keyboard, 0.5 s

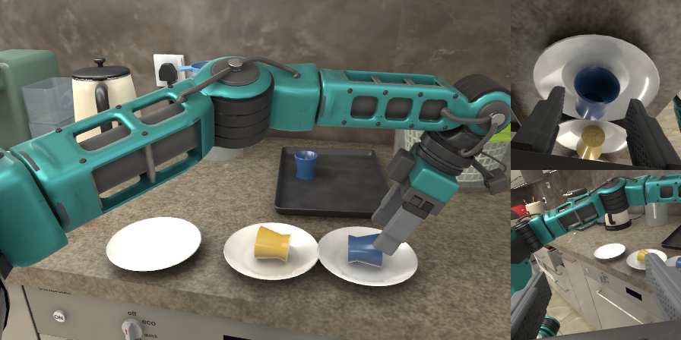R 163 146 127, -63 7 77, 77 5 63, 94. L 181 333 509, -41 91 9, -22 0 -98, 61. Camera 1318, -1 42 91, 100 1 0

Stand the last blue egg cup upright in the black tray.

L> a7 f30 w2
